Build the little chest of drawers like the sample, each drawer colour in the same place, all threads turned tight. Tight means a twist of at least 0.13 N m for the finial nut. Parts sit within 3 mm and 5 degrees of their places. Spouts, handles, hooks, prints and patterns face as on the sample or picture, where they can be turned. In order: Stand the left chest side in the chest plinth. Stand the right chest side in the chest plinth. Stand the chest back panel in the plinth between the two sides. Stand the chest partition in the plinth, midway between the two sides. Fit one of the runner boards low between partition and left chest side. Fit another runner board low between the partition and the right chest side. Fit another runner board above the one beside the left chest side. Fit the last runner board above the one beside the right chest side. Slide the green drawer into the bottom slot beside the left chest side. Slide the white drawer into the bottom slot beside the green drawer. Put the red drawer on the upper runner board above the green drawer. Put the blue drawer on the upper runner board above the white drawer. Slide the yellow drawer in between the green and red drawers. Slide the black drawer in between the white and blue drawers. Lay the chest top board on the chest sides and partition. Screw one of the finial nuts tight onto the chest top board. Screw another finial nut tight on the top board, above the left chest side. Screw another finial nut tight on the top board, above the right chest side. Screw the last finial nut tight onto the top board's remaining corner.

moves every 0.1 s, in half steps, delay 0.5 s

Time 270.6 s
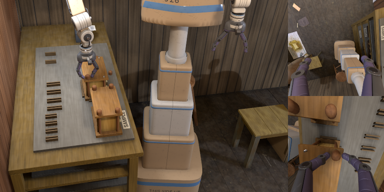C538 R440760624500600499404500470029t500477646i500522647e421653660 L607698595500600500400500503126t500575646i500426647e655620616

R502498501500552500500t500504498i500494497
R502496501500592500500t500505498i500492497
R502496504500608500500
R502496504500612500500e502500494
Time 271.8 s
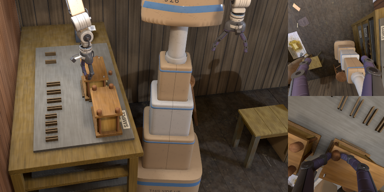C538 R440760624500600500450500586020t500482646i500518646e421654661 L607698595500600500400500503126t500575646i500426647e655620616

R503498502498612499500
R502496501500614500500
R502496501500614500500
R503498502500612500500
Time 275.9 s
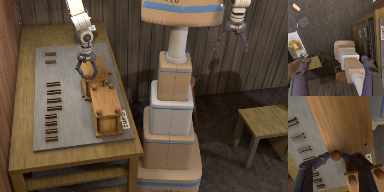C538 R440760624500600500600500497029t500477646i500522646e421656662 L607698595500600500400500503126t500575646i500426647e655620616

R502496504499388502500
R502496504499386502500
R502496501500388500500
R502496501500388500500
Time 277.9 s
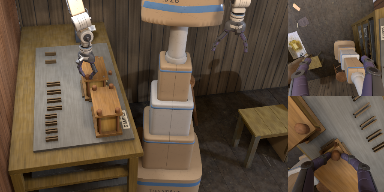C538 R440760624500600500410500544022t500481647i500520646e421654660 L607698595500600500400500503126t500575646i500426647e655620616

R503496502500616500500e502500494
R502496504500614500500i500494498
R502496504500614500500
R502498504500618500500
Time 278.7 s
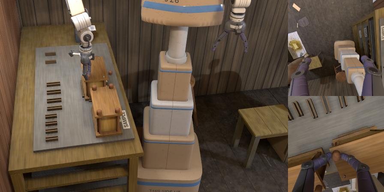C538 R440760624500600500525500597020t500482646i500519647e421655661 L607698595500600500400500503126t500575646i500426647e655620616

R503496500500616500500
R502496501500608500500
R503496502500566500500
R503496502500526500500
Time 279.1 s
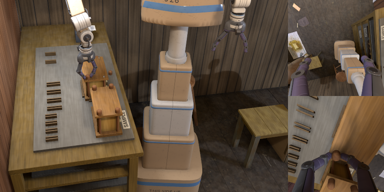C538 R440761624500600500591500542020t500482646i500519646e421656662 L607698595500600500400500503126t500575646i500426647e655620616

R503496502
hold
R503496502498500499500t500507498i500490497
R503496502498508499500t500515494i500478491
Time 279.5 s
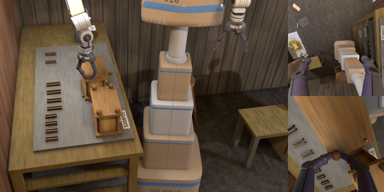C538 R440760624500600500593500465020t500482646i500519646e421656662 L607698595500600500400500503126t500575646i500426647e655620616

R503496502500518500500t500524488i500467482
R503496502500536500500t500527486i500464479
R503496502500556500500t500527486i500464479
R503496502500572500500
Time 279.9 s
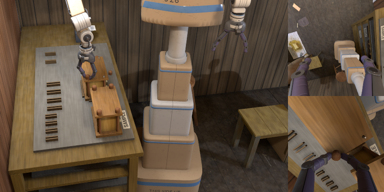C538 R440760624500600500592500460020t500482646i500519646e421656662 L607698595500600500400500503126t500575646i500426647e655620616

R503494502500574500500
R503494502500548500500t500526487
R503496502500518500500
hold
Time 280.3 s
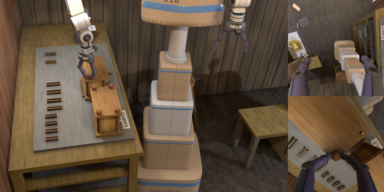C538 R440761624500600499581500442017t500483646i500517646e421656662 L607698595500600500400500503126t500575646i500426647e655620616

hold
R503494502500512500500
R503494502500522500500
R503496502499518502500
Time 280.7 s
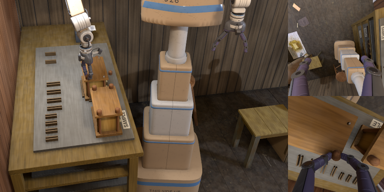C538 R440761624500600500551500414017t500484646i500517646e421657663 L607698595500600500400500503126t500575646i500426647e655620616

hold
hold
R502496501500512500500
R502496501500522500500
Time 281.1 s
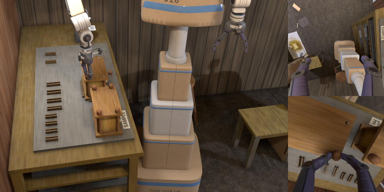C538 R440761624500600500546500411017t500484646i500517646e421657663 L607698595500600500400500503126t500575646i500426647e655620616

R503496502500518500500
hold
hold
hold
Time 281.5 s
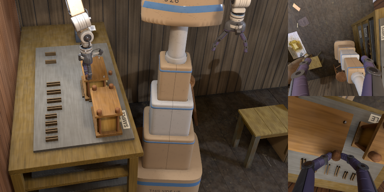C538 R440761624499600500540500409017t500484646i500517646e421657663 L607698595500600500400500503126t500575646i500426647e655620616

R505494504t500520491i500472486
Rt500507498i500490497
Rt500499500i500501500
Rt500497500i500503500
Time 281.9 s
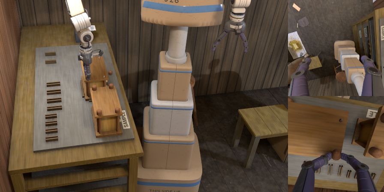C538 R440761624499600500531500405017t500484646i500517646e421657663 L607698595500600500400500503126t500575646i500426647e655620616

Rt500495500i500504500
Rt500494500i500506500
hold
Ri500503500
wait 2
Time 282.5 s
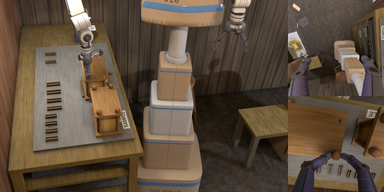C538 R440760624500600500531500405023t500480646i500520646e421657663 L607698595500600500400500503126t500575646i500426647e655620616

R502482504t500496500i500504500
R502464504
R502444501i500503500
R503434502
R503440502
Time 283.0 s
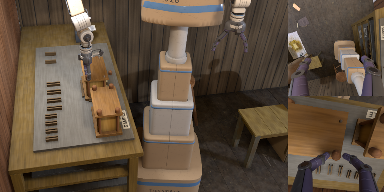C538 R440760624500600500531500405033t500475646i500525646e421657663 L607698595500600500400500503126t500575646i500426647e655620616

R502456501
R502476501
hold
hold
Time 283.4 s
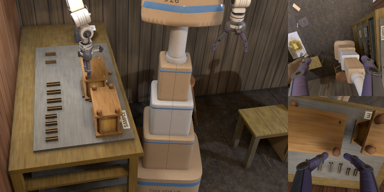C538 R440754624500600499531500405040t500472646i500528646e420655665 L607698595500600500400500503126t500575646i500426647e655620616

R503496502
B500501492
B499503477
B499505461
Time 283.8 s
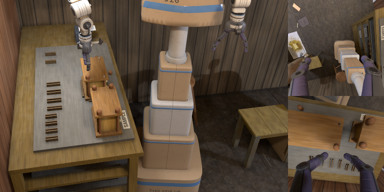C538 R440745624500600500531500405040t500471646i500528646e419652668 L607698595500600500400500503126t500575646i500426647e655620616

B499507448
B499509439
B499510433
B499510431
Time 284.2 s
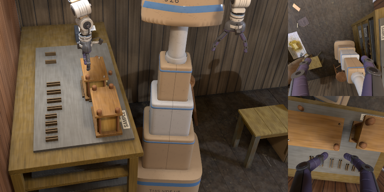C538 R440745625500600500530500405040t500471646i500528646e419652669 L606698595500600500400500504126t500575646i500426647e654620615

B499509433
B499508440
B499506453
B499505466
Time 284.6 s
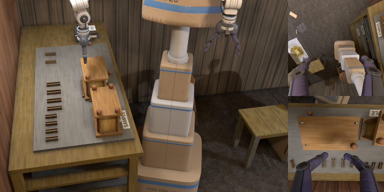C538 R435745644500600500516500401040t500471646i500528646e421652690 L595698589500600500402500518126t500575646i500426647e646620602

B500503483
B501501490
B503502483
B506504467
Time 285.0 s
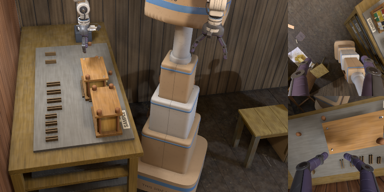C538 R433745669499600500497500400040t500471646i500528646e428652717 L580698584500600500407500537126t500575646i500426647e632620588

B508505453
B511506441
B512508435
B512508433
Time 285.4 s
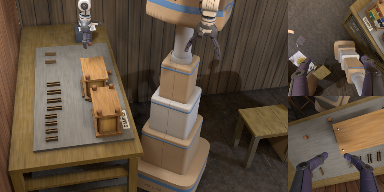C538 R434744678499600500490500401040t500471646i500528646e432652726 L574698583500600500410500544126t500575646i500426647e626620583

B512507433
B512507439
B509506450
B506504465
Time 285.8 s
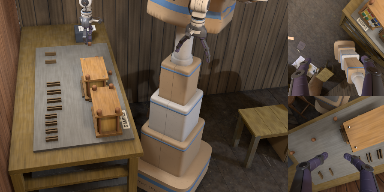C538 R434745693499600500476500403040t500471646i500528646e439652740 L560698580500600500417500555126t500575646i500426647e612620572

B504502480
hold
hold
hold
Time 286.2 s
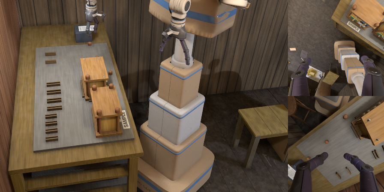C538 R439745713499600500458500409040t500471646i500528646e453652759 L540698577500600500429500571126t500575646i500426647e589620559

R507500498500486500500 B500500500
R512504497500466500500
R518510496500442500500
R525514493500424500500
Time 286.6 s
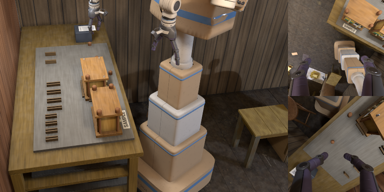C538 R441745720499600500451500413040t500471646i500528646e459652765 L533698577500600500434500575126t500575646i500426647e581620556

R529516494500410500500
R529516494500406500500
R530518493500402500500
R530518493500402500500
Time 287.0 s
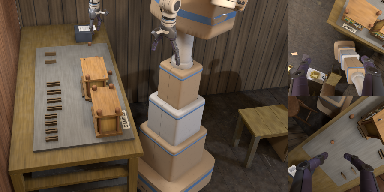C538 R442745720500600500462500407040t500471646i500528646e459652765 L533698577500600500434500575126t500575646i500426647e581620556

R530518493500404500500
R530520493500404500500
R530520490500402500500e490508483
R528520489500402500500e488508479
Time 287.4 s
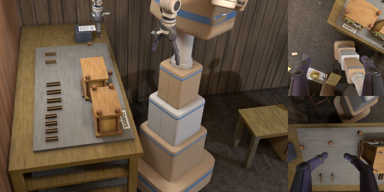C538 R447749718500600500524500403040t500471646i500528646e458654764 L533698577500600500434500575126t500575646i500426647e581620556

R526524485499404502500e489514474
R529528481500404500500
R528530476500404500500
R526532472500406500500
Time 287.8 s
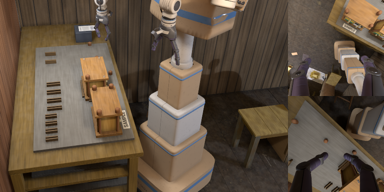C538 R453754716500600500583500445040t500471646i500528646e458656762 L533698577500600500434500575126t500575646i500426647e581620556

R526538465499412502500
R525542459499416502500
R521548448500422500500
R517554440500432500500e488538419
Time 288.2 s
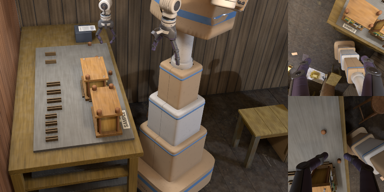C538 R459760713500600500599500513040t500471646i500528646e455659757 L533698577500600500434500575126t500575646i500426647e581620556

R513558432500446500500
R506556428499462502500
R504544441499480502500
R502528460
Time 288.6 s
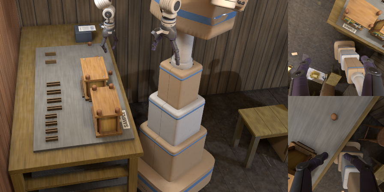C538 R464769706500600500569500573040t500471646i500528646e452666748 L533698577500600500434500575126t500575646i500426647e581620556

R503512480
hold
hold
hold
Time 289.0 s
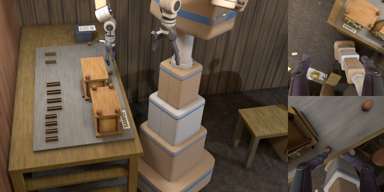C538 R466782691500600500534499594040t500471646i500528646e451675729 L533698577500600500434500575126t500575646i500426647e581620556

hold
R502498501500498500500
R502502501
R500510503
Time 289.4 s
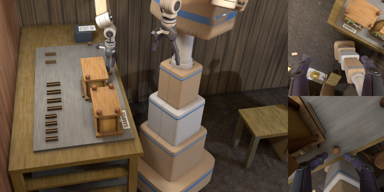C538 R466786685500600500531500595040t500471646i500528646e452679723 L533698577500600500434500575126t500575646i500426647e581620556

R500518503
R502522501
R502520501
R502520501
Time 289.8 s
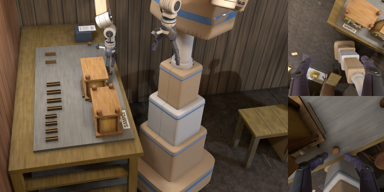C538 R466787685500600500530500595040t500471646i500528646e452678724 L533698577500600500434500575126t500575646i500426647e581620556

R503514500
hold
hold
hold
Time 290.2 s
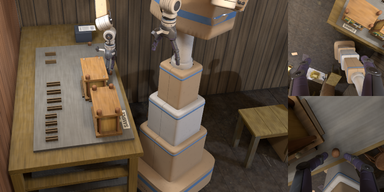C538 R465791686500600500530500595040t500471646i500528646e453681723 L533698577500600500434500575126t500575646i500426647e581620556

R502498501t500506500i500495500
hold
Rt500506500
Rt500506500i500495500
Rt500506500i500495500
Rt500506500
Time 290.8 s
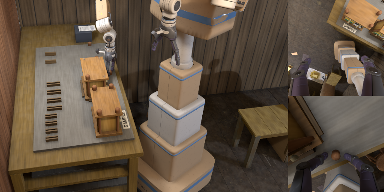C538 R465794686500600500530500595040t500471646i500528646e455683722 L533698577500600500434500575126t500575646i500426647e581620556

Rt500506500i500495500
Rt500503499i500496499
Rt500507497i500488496
Rt500511494i500481492
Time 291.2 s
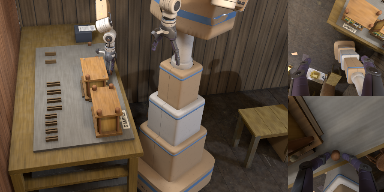C538 R465794686500600500530500595028t500478646i500523646e455683722 L533698577500600500434500575126t500575646i500426647e581620556

R503486500t500513494i500480492
R503468500t500513495
R501458498500494500500
R502458497500484500500
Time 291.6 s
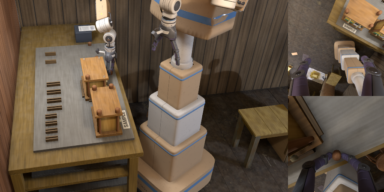C538 R465794686500600500530500595021t500483647i500521647e455683722 L533698577500600500434500575126t500575646i500426647e581620556

R502452487500472500500
R499438474500460500500
R498424462500450500500
R500418453503444500500
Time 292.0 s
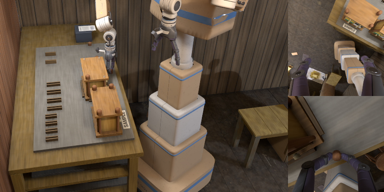C538 R465791686500600500530500595018t500484645i500519646e454681723 L533698577500600500434500575126t500575646i500426647e581620556

R499414447503438500500
R499418444500438500500e491442448
R501422438500436500500
R500428433502434501500
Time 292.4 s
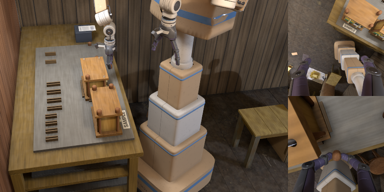C538 R465780682500600499510501599018t500484646i500519646e451674722 L533698577500600500434500575126t500575646i500426647e581620556

R497440426503436500500
R496450418501436498500
R495462412500436500500
R496476408500436500500
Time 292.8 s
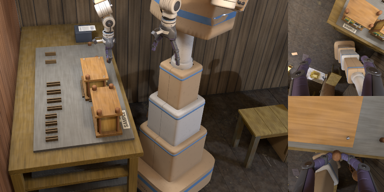C538 R464763671500600499466501594018t500484646i500519646e448663713 L533698577500600500434500575126t500575646i500426647e581620556

R496486410500440500500
R497490416497444500500
R499498437497456500500
R499508464499468502500
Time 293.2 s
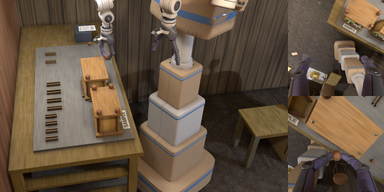C538 R463750655500600500425500567018t500484646i500519646e449653699 L533698577500600500434500575126t500575646i500426647e581620556

R499518487499480502500
R500528497497488500500
R500526503500494500500
R502514504500498500500
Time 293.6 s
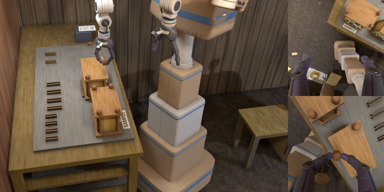C538 R462746635500600501404500527018t500484646i500519646e458650682 L533698577500600500434500575126t500575646i500426647e581620556

hold
hold
hold
hold
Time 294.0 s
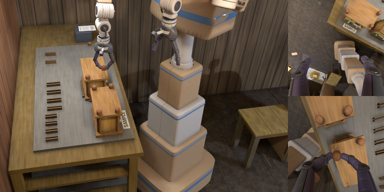C538 R461750630500600500400500510018t500484646i500519646e462652676 L533698577500600500434500575126t500575646i500426647e581620556

hold
R500496507
hold
R501498506
hold
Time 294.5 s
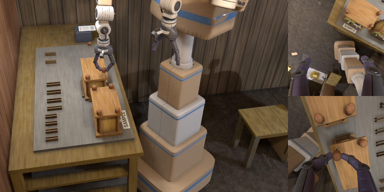C538 R462753630500600500400500509018t500484646i500519646e462654676 L533698577500600500434500575126t500575646i500426647e581620556

hold
R502502501499490502500
R503506500499482502500
R504510498500478500500
R504512498500478500500
